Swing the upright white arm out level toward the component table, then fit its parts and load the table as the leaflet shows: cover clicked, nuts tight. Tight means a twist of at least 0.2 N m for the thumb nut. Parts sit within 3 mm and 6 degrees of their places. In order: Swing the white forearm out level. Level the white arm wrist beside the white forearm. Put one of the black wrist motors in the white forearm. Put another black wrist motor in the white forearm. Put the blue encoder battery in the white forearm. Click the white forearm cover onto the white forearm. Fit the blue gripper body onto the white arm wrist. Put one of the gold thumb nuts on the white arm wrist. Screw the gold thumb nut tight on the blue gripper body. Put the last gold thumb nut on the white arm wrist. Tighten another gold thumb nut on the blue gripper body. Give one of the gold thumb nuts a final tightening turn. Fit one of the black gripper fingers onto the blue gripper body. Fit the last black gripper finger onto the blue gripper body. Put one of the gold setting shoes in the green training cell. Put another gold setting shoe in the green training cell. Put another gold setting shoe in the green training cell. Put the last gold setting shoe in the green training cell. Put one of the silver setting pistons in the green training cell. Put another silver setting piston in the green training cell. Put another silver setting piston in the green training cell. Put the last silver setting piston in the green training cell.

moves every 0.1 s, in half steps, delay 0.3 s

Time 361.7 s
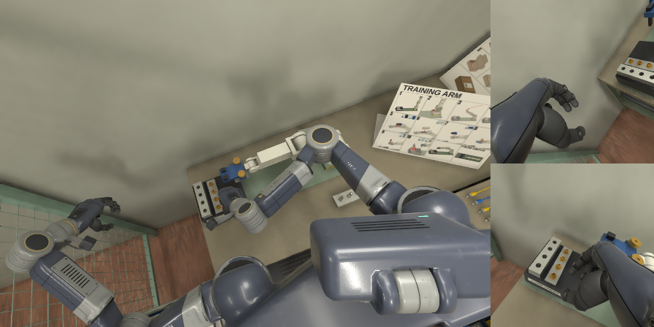C566 R459708296471595486455500589013t515527624i515567625m506543574r490540566l479539559e542666333 L373678282500600500491500400034t515478624i524429625m506429625r490460566l479461560e415660206

R580478516502464496500e601494534
R580478516501462498500e611486527
R581478514501462498500
R581478514501464498500
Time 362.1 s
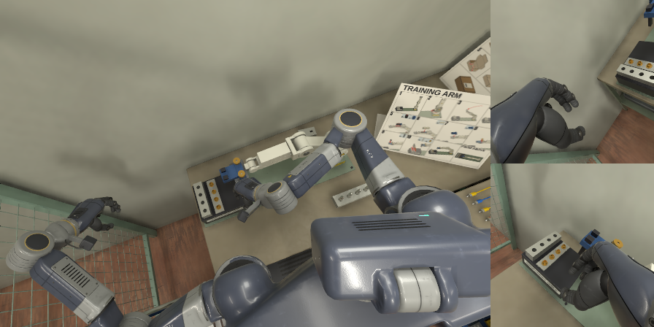C566 R477704299478595480433500574013t515527624i515567625m506543574r490540566l479539559e564665343 L373678282500600500491500400034t515478624i524429625m506429625r490460566l479461560e415660206

R577484514503464497500
R573494513503464497500
R569508511503462497500e600508481
R564522509505462498500e592512475
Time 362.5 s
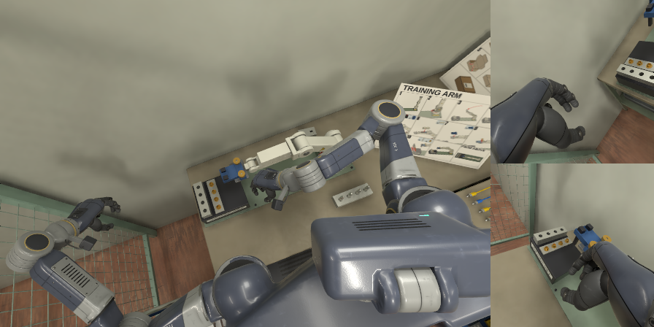C566 R494699303485596477415500552013t515527624i515567625m506543574r490540566l479539559e589663345 L373678282500600500491500400034t515478624i524429625m506429625r490460566l479461560e415660206

R562530508505464498500e585520470
R562532508505464498500e574520465
R562532508505462498500e569518463
R560532507507462499500e563516462
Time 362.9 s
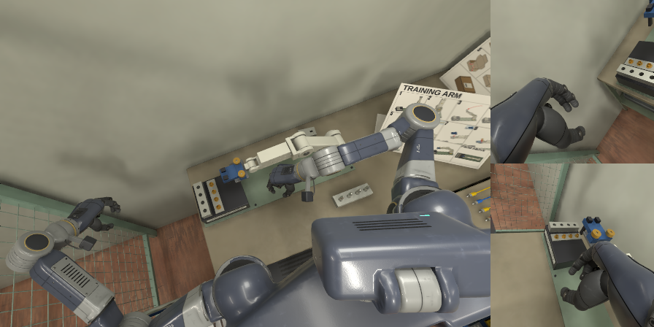C566 R508703305493597477404500527013t515527624i515567625m506543574r490540566l479539559e609666340 L373678282500600500491500400034t515478624i524429625m506429625r490460566l479461560e415660206

R560532507506464501500
R562532508506464501500
R562532508506462501500
R562532508506462501500
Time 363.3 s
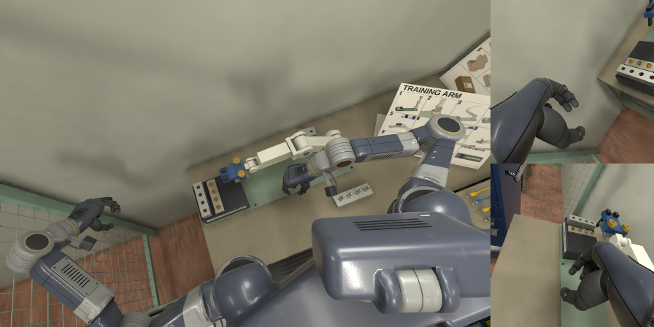C566 R520710307499598480400500503013t515527624i515567625m506543574r490540566l479539559e621669334 L373678282500600500491500400034t515478624i524429625m506429625r490460566l479461560e415660206

R561534505506462501500
R559536504508462501500e528506466
R557538505508464501500e525506469
R555540505506464501500
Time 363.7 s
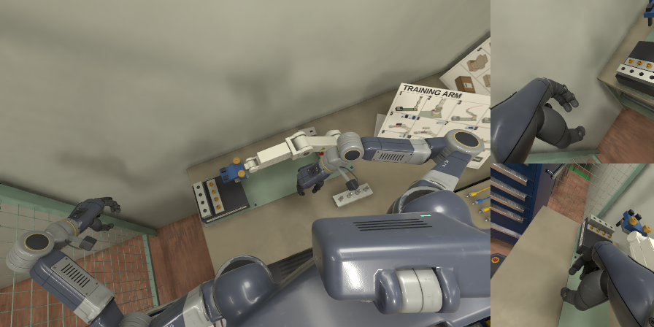C566 R533717309503599484403499476013t515527624i515567625m506543574r490540566l479539559e632674324 L373678282500600500491500400034t515478624i524429625m506429625r490460566l479461560e415660206

R554540502505464502500
R552540501505462502500
R553542504507462503500
R553542504507464505500
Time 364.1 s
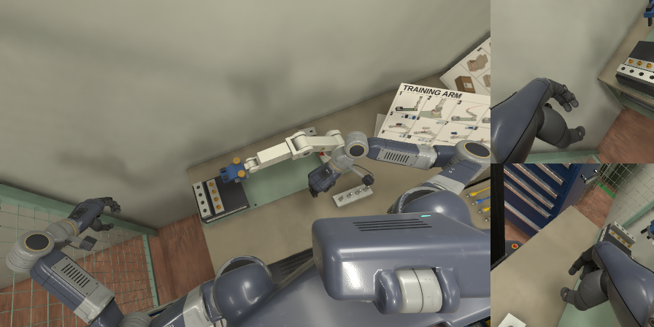C566 R546727310505599491415500448013t515527624i515567625m506543574r490540566l479539559e639678314 L373678282500600500491500400034t515478624i524429625m506429625r490460566l479461560e415660206

R554542502505464504500e512498483
R554542502505464504500
R553540504505464504500
R549538502505466504500
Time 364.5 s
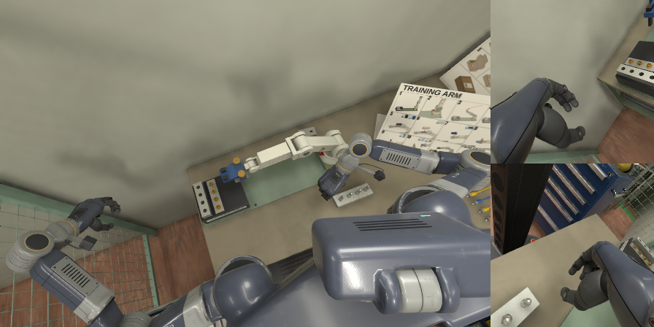C566 R556735311504600496430500429013t515527624i515567625m506543574r490540566l479539559e642679310 L373678282500600500491500400034t515478624i524429625m506429625r490460566l479461560e415660206

R541532501503470503500
R530522500501478503500
R517512501502488501500
hold
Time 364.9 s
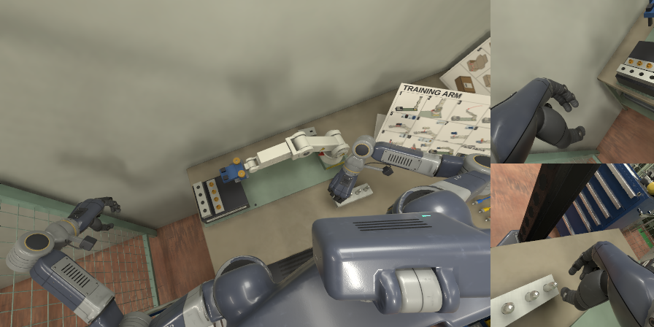C566 R568744312500600500453500412013t515527624i515567625m506543574r490540566l479539559e644679306 L373678282500600500491500400034t515478624i524429625m506429625r490460566l479461560e415660206

R503500499500500500500
hold
hold
hold
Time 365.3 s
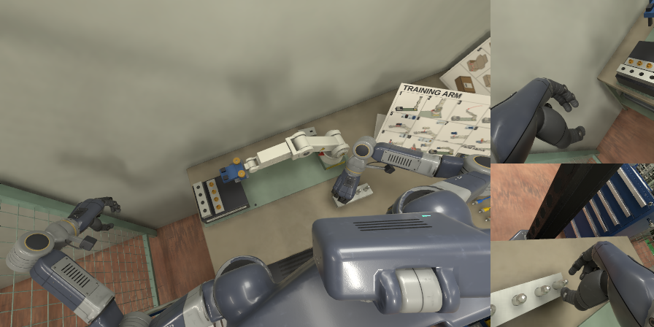C566 R570746312500600500458500409013t515527624i515567625m506543574r490540566l479539559e644679306 L373678282500600500491500400034t515478624i524429625m506429625r490460566l479461560e415660206

hold
R500500500
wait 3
R501508498
R499518497
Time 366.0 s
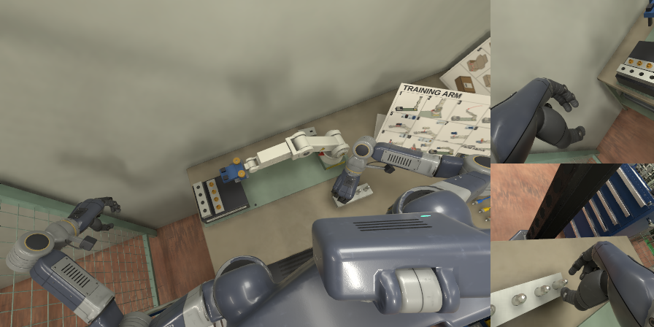C566 R570746312500600500458500409013t515527624i515567625m506543574r490540566l479539559e644679306 L373678282500600500491500400034t515478624i524429625m506429625r490460566l479461560e415660206

R499524497
R501528498
R501524498e494504504
R501516498
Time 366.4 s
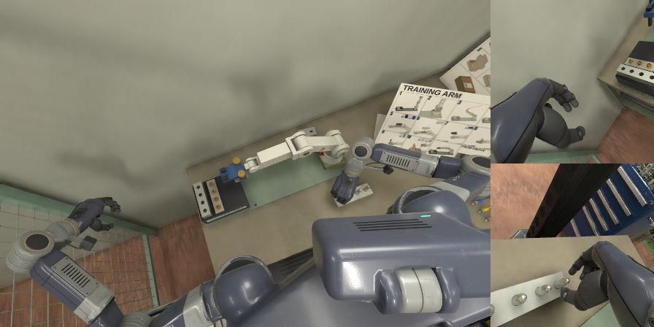C566 R569748312500600500458500409013t515527624i515567625m506543574r490540566l479539559e644680306 L373678282500600500491500400034t515478624i524429625m506429625r490460566l479461560e415660206

R503508499
hold
hold
Rt500505500i500495500
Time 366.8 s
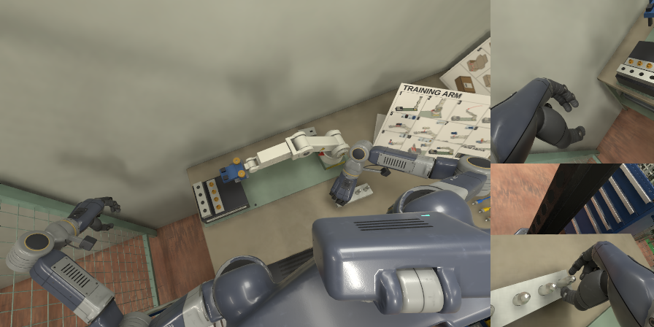C566 R569753312500600500458500409013t515527624i515567625m506543574r490540566l479539559e643682306 L373678282500600500491500400034t515478624i524429625m506429625r490460566l479461560e415660206

hold
Rt500505500i501495500
Rt500504500i501495500
Rt500504500i501495500
Rt500502500i500495500
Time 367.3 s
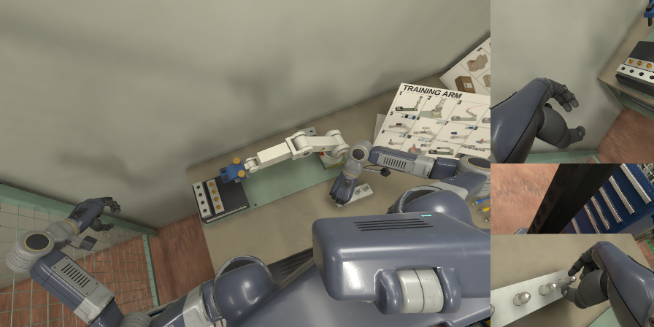C566 R569753312500600500458500409006t515531624i515562625m506543574r490540566l479539559e643682306 L373678282500600500491500400034t515478624i524429625m506429625r490460566l479461560e415660206

Rt500503499i500497499
Rt501507497i501493497m500500498r500501498l500500499
Rt501512496i502490496m500500497r500500497l501500497
Rm500500497r500500497
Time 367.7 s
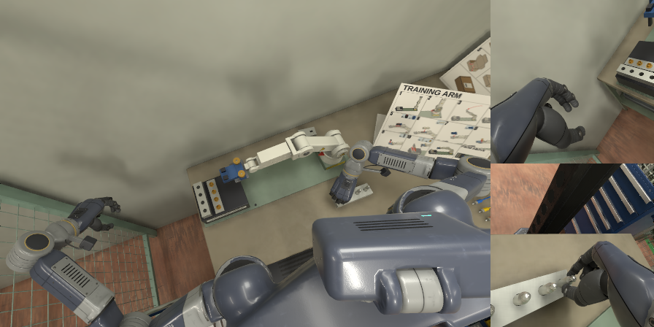C566 R569753312500600500458500409004t515532625i516559626m506544574r490540566l479539559e643682306 L373678282500600500491500400034t515478624i524429625m506429625r490460566l479461560e415660206

Rm500500497r500500497l501501497
Rm500500497r500500497
Rm500500497r500500497l500500498
Rm500500497r500500497l500500498
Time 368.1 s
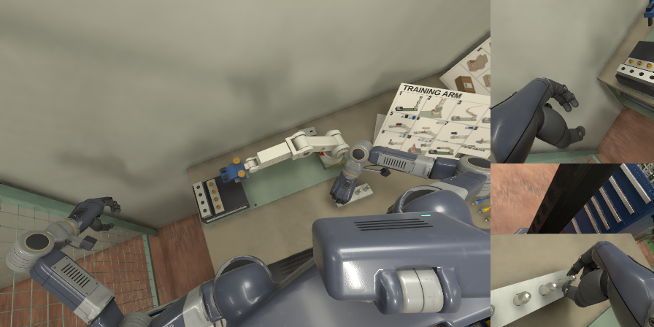C566 R569753312500600500458500409002t515534624i516558625m506544570r490540562l479540556e643682306 L373678282500600500491500400034t515478624i524429625m506429625r490460566l479461560e415660206

hold
R501494498m500500497r500501497l500501498
R501486498
R501472498m500500497l500501498
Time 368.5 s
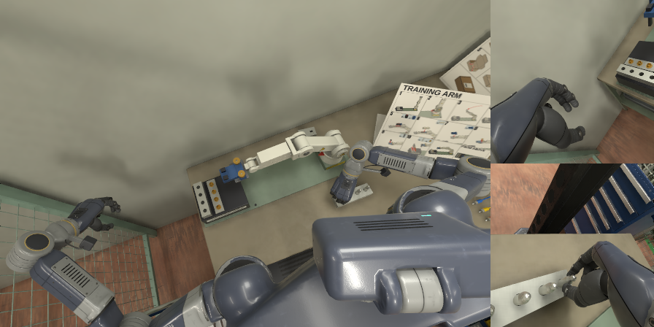C566 R569753312500600500458500409003t515534624i516558625m507544567r490540559l479540554e643682306 L373678282500600500491500400034t515478624i524429625m506429625r490460566l479461560e415660206

R498456499m500501498r499501499
R486446496500504500500
R466446494500508500500
R443448490498514499500r500502499e479494537
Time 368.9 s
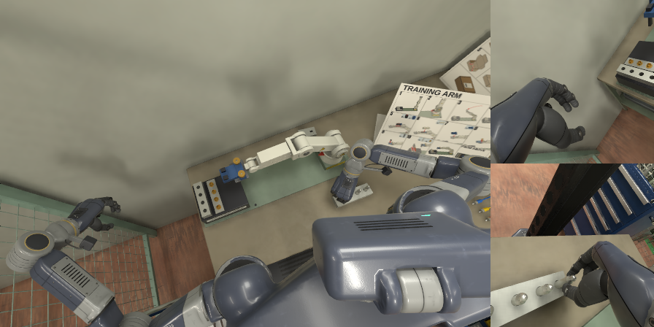C566 R569747312500600500458500409003t515534624i516558625m507544563r490541557l478541551e644680306 L373678282500600500491500400034t515478624i524429625m506429625r490460566l479461560e415660206

R422448488498518499500e467498551
R410450486500522500500e455504557
R406450485500522500500e447504560
R406450485500522500500e439500563
